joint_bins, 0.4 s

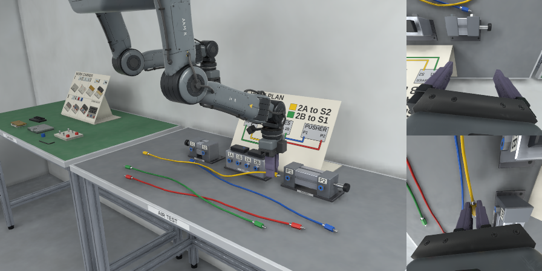R joints -3 2 -5 76 -5 -73 81, 385 -229 78, 0 -1 -100, 95 31 -1, 13. L joints 10 0 1 87 1 -97 -2, 490 254 239, 0 0 -100, 0 100 0, 94. Torso joints 771. Base. Camera -451 -1077 591, 53 79 -30, 82 -57 -5

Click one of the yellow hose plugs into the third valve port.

125 135 118 140 102 121 107 0 128 128 128 128 128 128 128 255 128 128 128 128
